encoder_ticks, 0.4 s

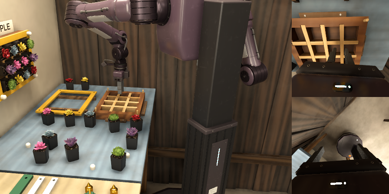R joints -29 6 10 141 24 -114 41, 277 -304 972, 0 0 -100, -93 -36 0, 110. L joints 82 37 -113 99 -63 -10 21, 430 159 876, 0 0 -100, 77 -64 0, 26. Torso joints 831. Base. Camera -791 679 1411, 80 -44 -40, -48 -88 2
1716,2115,2159,3649,2324,749,2511,110,2986,2468,758,3175,1331,1930,2286,26,831,0,0,2048

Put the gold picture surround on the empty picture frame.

1717,2116,2160,3649,2323,747,2511,110,3042,2528,713,3201,1347,1963,2061,50,830,0,0,2048
